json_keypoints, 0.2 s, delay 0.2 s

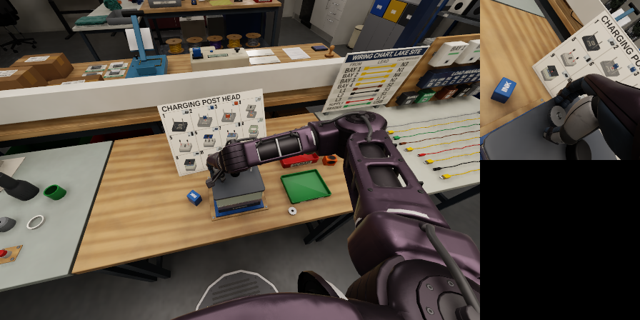R 463 -15 153, 0 0 -100, 90 43 0, 40, tips 12 13 105, 20 66 105, 5 66 105, -8 34 55, -18 34 49. Base. Head -13 52. Camera 125 -18 649, 61 -14 -78, -22 -98 0
{"arm": {"points": [462.9, -14.7, 273.2, 435.9, -28.0, 153.2, 490.1, -2.4, 153.1], "thumb": [12.2, 13.4, 104.8], "index": [19.9, 65.8, 105.4], "middle": [5.2, 66.1, 105.2], "ring": [-8.3, 33.8, 55.5], "little": [-18.3, 33.5, 49.3]}, "base": [0.0, 0.0, 0.000], "head": [-0.221, 0.899]}

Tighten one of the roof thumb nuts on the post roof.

{"arm": {"points": [462.8, -18.0, 273.0, 449.4, -44.9, 153.1, 476.1, 8.7, 153.0], "thumb": [12.3, 13.1, 104.8], "index": [19.9, 65.7, 105.4], "middle": [5.2, 65.9, 105.2], "ring": [-8.3, 33.8, 55.6], "little": [-18.3, 33.6, 49.1]}, "base": [0.1, -0.1, 0.000]}
